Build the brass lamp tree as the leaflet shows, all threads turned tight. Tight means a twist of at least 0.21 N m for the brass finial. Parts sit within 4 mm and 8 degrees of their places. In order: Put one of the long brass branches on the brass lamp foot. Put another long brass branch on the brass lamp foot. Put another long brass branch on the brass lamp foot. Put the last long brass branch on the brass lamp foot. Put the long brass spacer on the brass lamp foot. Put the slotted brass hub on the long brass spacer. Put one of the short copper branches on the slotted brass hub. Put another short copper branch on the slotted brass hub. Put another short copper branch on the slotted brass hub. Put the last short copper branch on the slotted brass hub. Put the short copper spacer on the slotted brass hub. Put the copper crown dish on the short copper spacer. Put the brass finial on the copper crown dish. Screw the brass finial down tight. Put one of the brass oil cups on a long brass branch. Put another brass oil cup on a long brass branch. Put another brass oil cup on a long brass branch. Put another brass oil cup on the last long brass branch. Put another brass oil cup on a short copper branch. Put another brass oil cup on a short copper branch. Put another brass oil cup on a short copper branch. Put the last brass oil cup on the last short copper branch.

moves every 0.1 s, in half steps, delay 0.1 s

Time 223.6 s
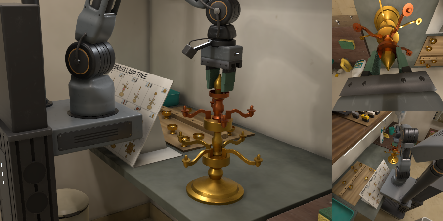C516 R534560509501600500419501559039e466475544

R498500502500378500500
R498500500500378500500
R498500500500378500500
R498500500500378500500
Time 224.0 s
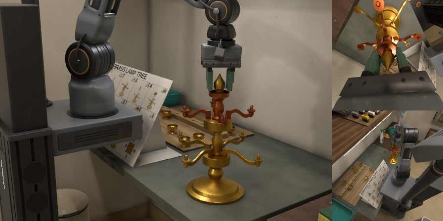C516 R534560509500600500403500475039e466475544

R500500500500386500461
R500500500500426498500
hold
R500500500500496500500
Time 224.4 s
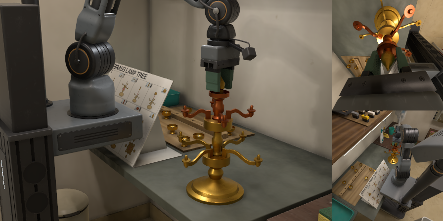C516 R534560509501600500430501429039e466475545

hold
hold
R500500500500508500500
R502500500500548500500
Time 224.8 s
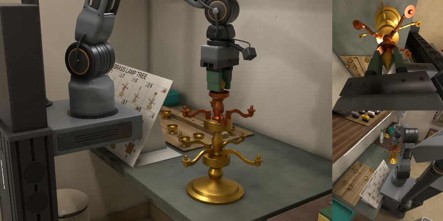C516 R534560509501600500429500430029e466475545

R502500500500594500500
R502500500500616500500
R502500500500622500500
R502500498500622500500
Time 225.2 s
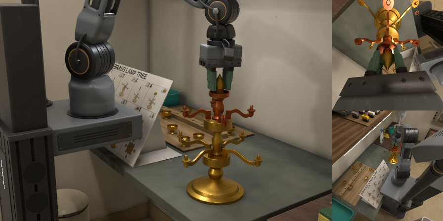C516 R534560509501600500400501498029e466475545

R502500498500622500500
R502500498500622500500
R502500498500622500500
R502500498500622500500
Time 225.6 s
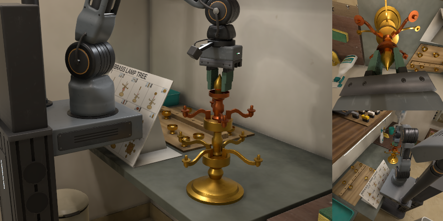C516 R534561509501600500434501575029e466475544

R500500498500622500500
R500500498500622500500
R500500498500622500500
R500500498500622500500
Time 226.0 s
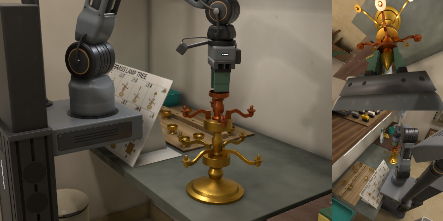C516 R534561509501600499505501600029e466475544

R500500498500622500500
R500500498500622500500
R500500500500622500500
R500500500500624500500
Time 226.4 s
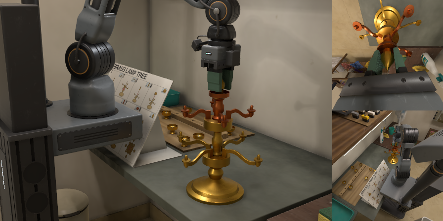C516 R534561508501600499586500551029e466475544

R500500500500622500500
R500500500500622500500
R500500500500622500500
R500500500500622500500
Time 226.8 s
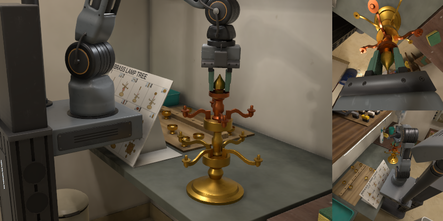C516 R534561508500600499594499467029e466475544

R500500500500624500500
R500500500500622500500
R500500500500622500500
R500500500500624500500
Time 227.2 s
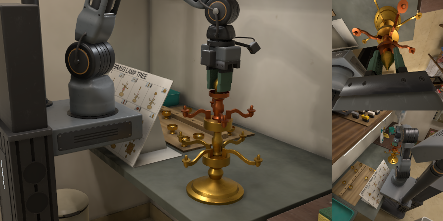C516 R534561509500600500535499406029e466475544

R502500500500616500500
R502500500500572500500
R502500500500528500500
hold
